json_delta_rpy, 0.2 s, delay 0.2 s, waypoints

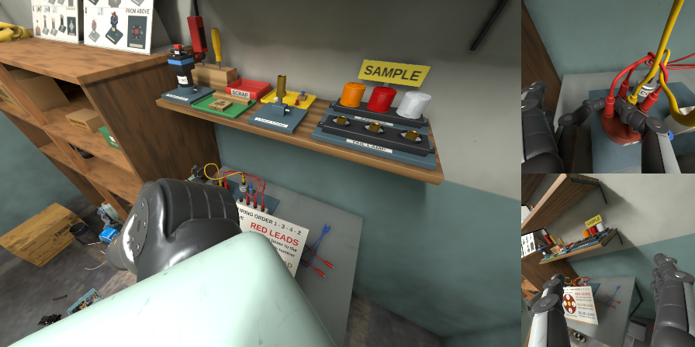R 407 -221 576, 51 86 -7, 80 -50 -34, 126, tips 0 -75 145, 23 74 147, 0 74 147, -23 74 147. L 209 790 127, 84 32 -43, 35 -94 0, 8, tips 0 16 144, 23 -90 138, 0 -9 146, -23 -90 139. Base. Head 61 43. Camera 91 73 811, 35 64 -68, 88 -48 0

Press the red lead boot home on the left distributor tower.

{"right": {"position": {"x": -0.3, "y": -0.5, "z": 0.0}, "thumb": {"thumb_x": 0.0, "thumb_y": 0.1, "thumb_z": 0.0}}, "left": {"position": {"x": -0.2, "y": -0.8, "z": -4.0}, "grip": 0.00, "thumb": {"thumb_x": 0.0, "thumb_y": -27.5, "thumb_z": -15.1}, "index": {"index_x": 0.0, "index_y": 7.8, "index_z": 4.9}, "middle": {"middle_x": 0.0, "middle_y": 37.8, "middle_z": -27.1}, "ring": {"ring_x": 0.0, "ring_y": 6.7, "ring_z": 3.5}}, "base": {"forward": -0.1, "left": 0.1, "turn_left": 0.0}, "head": {"pan": -0.1, "tilt": 0.0}}
